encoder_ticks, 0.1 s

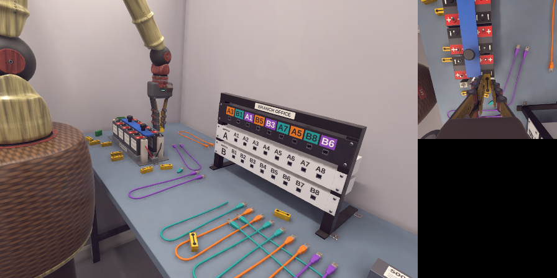R joints -3 7 37 101 0 34 -76, 516 23 150, 0 0 -100, 98 -19 0, 15. Torso joints 316. Base. Camera -89 -748 440, 73 60 -33, 65 -75 9
2018,2130,2468,3202,2046,2438,1183,15,316,0,0,2048

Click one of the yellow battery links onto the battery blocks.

2017,2132,2471,3203,2046,2433,1185,0,316,0,0,2048
